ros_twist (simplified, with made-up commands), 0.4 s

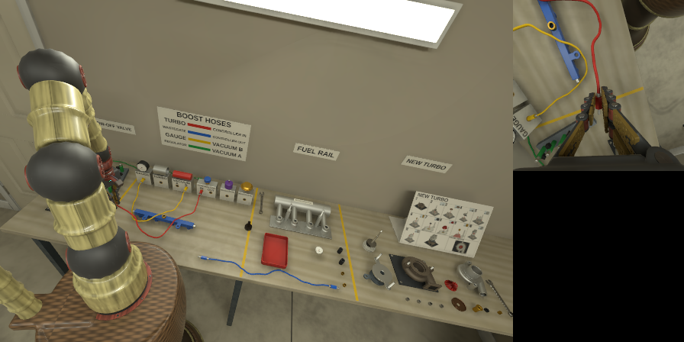R 449 180 996, 0 1 -100, -85 53 1, 12. Base. Camera -298 -264 1867, 75 -16 -64, -9 -98 15

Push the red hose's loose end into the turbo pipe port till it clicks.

twist: {linear: {x: 0.208, y: -0.145, z: 0.000}, angular: {x: 0.02, y: -0.01, z: -1.25}}
gripper: {position: 0.000}
cmd_vel: {linear: {x: 0.000, y: 0.000}, angular: {z: 0.000}}
